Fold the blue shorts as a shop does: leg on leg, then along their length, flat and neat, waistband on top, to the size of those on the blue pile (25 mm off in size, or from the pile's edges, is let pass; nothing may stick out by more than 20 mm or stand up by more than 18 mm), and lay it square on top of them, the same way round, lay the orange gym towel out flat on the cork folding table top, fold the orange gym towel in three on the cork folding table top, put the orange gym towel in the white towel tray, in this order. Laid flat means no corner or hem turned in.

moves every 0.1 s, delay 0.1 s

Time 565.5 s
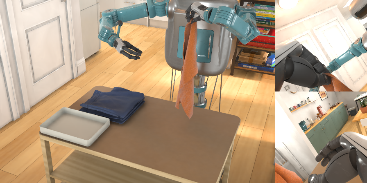C528 R502656650592534484483500402030t515524625i521569625m504569625e462643754 L562610637470572563554567449000t515461626i521448626m503451625e628626638

L500499496500492500500
L500500496500492500500
L500500496501492500500
L501500496501492500500
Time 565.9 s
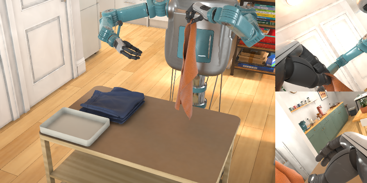C528 R502656650592534484483500402030t515524625i521569625m504569625e462643754 L561610635463572559560567456000t515461626i521448626m503450625e633629637

L501500496500492500500
L500500496500492501500
L500499496500493501500e514502499
L500500496500493500500
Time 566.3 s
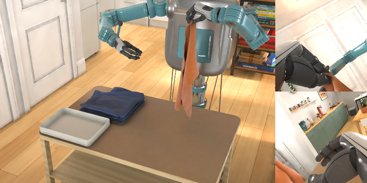C528 R502656650592534484483500402030t515524625i521569625m504569625e462643754 L561610634457572555564567462000t515461626i521448626m503450625e637631637

L500500497500492500500
L500500497500492500500
L500499496500492500500
L500499496500492500500
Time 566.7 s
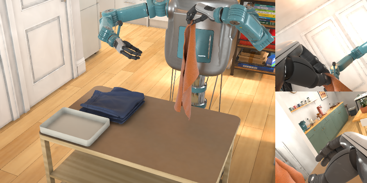C528 R502656650592534484483500402030t515524625i521569625m504569625e462643754 L561610632452572550568567470000t515461626i521448626m503450626e643632636

L500500496500492500500
L500500497500492500500
L500500497500492500500
L500500497500493501500
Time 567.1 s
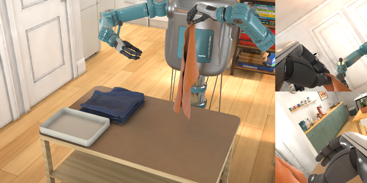C528 R502656650592534484483500402030t515524625i521569625m504569625e462643754 L561610630446572544571567478000t515461626i521448626m503450626e648633637

L500500496500492500500
L500500496500492500500
L500500496500492500500
L500500497500493500500
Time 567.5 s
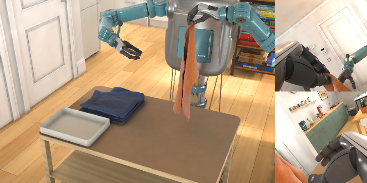C528 R502656650592534484483500402030t515524625i521569625m504569625e462643754 L560610628441572537573567487000t515461626i521448626m503450626e653635637

L500500497500492500500
L500500497500492500500
L500500496500492500500
L500500497500493500500
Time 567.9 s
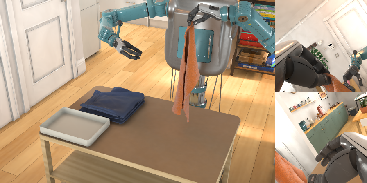C528 R502656650592534484483500402030t515524625i521569625m504569625e462643754 L560610627438572530574567495000t515461626i521448626m503450626e656635638

L500500497500493501500
L500499496500492501500
L499499496500492500500
L499500497500492499500e511494502
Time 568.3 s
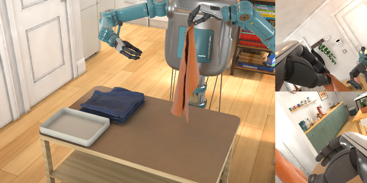C528 R502656650592534484483500402030t515524625i521569625m504569625e462643754 L560610625434572523574567503000t515461626i521448626m503450626e660635638

L499501497500492500500
L500500497500492500500
L500499497500493500500
L500499498500495500500
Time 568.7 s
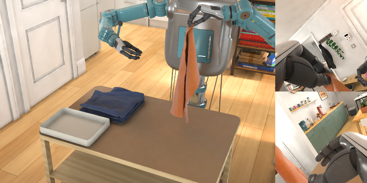C528 R502656650592534484483500402030t515524625i521569625m504569625e462643754 L560610623432572516574567512000t514461626i521448626m503450626e664633639

L500500499500496500500
L500500499500497500500
L500500499
hold
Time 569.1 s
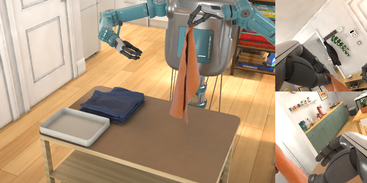C528 R502656650592534484483500402030t515524625i521569625m504569625e462643754 L559610622431572511573567516000t514461626i521448626m503450626e666632639

hold
hold
hold
hold
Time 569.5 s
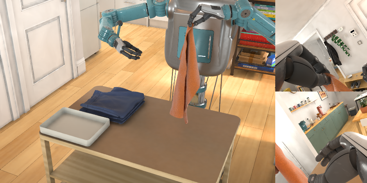C528 R502656650592534484483500402030t515524625i521569625m504569625e462643754 L559610622431572511573567516000t514461626i521448626m503450626e666632639

hold
hold
hold
hold
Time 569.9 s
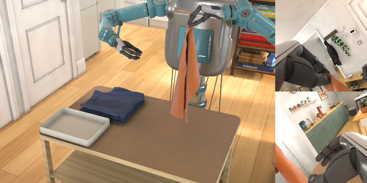C528 R502656650592534484483500402030t515524625i521569625m504569625e462643754 L559610622431572511573567516000t514461626i521448626m503450626e666632639

hold
hold
hold
hold
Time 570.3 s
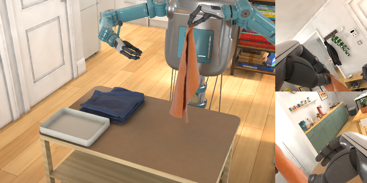C528 R502656650592534484483500402030t515524625i521569625m504569625e462643754 L559610622431572511573567516000t514461626i521448626m503450626e666632639

hold
hold
hold
hold
